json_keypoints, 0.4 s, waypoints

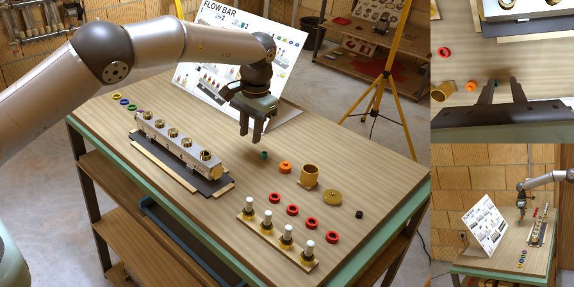R 695 -124 105, -1 0 -100, -2 100 0, 32. Base. Camera 84 -653 668, 55 59 -59, 74 -67 2
{"arm": {"points": [696.3, -124.4, 225.3, 695.9, -149.8, 105.2, 695.1, -98.0, 105.5]}, "base": [0.0, 0.0, 0.000]}

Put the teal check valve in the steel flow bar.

{"arm": {"points": [733.5, -146.6, 182.7, 733.6, -172.2, 62.7, 732.8, -120.5, 62.8]}, "base": [0.0, 0.1, 0.000]}
